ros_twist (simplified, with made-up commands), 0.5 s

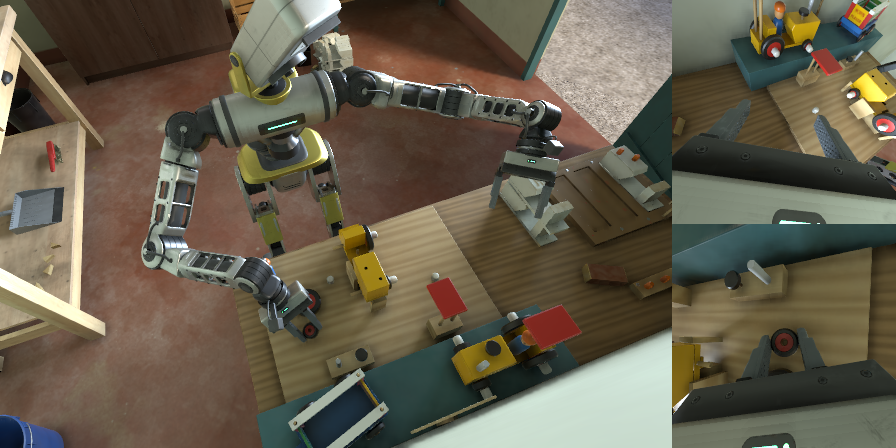R 541 -96 61, 47 35 -81, 23 -94 -26, 37. L 493 436 218, 62 -48 -61, -61 -79 0, 90. Base. Camera 809 -86 918, -52 15 -84, 34 94 -5

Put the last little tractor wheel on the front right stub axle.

right_twist: {linear: {x: -0.041, y: 0.057, z: 0.014}, angular: {x: 0.89, y: 0.88, z: -0.88}}
right_gripper: {position: 0.026}
left_twist: {linear: {x: 0.000, y: 0.000, z: 0.000}, angular: {x: 0.00, y: 0.00, z: 0.00}}
left_gripper: {position: 0.090}
cmd_vel: {linear: {x: 0.000, y: 0.000}, angular: {z: 0.000}}
